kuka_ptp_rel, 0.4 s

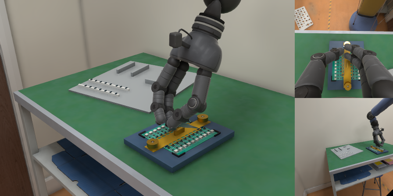R joints 107 23 -139 83 -75 43 39, 727 -289 858, -52 -6 -85, -13 99 1, 0, tips 0 -11 176, 15 9 178, -15 11 178. Torso joints 686. Camera 390 -819 1189, 43 80 -41, 87 -50 -5

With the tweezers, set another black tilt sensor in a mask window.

PTP_REL {A1 0.51, A2 -0.02, A3 0.49, A4 0.64, A5 -0.39, A6 0.14, A7 0.48}
SET_thumb({thumb_x 0.0, thumb_y -0.9, thumb_z 0.9})
SET_index({index_x 0.0, index_y 0.9, index_z 0.4})
